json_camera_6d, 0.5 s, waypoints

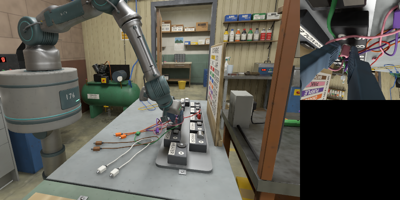R 118 91 865, 36 55 76, -82 -20 53, 21. Base. Camera 1237, -2 -97 -25
{"arm": {"position": [0.118, 0.091, 0.865], "rotation": [-0.443, 0.811, -0.381, -0.823, -0.200, 0.531], "gripper": 0.021}, "base": [0.000, 0.000, 0.000]}

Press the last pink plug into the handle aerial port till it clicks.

{"arm": {"position": [0.097, 0.022, 0.838], "rotation": [-0.646, 0.738, -0.194, -0.662, -0.415, 0.624], "gripper": 0.024}, "base": [0.000, 0.000, 0.000]}
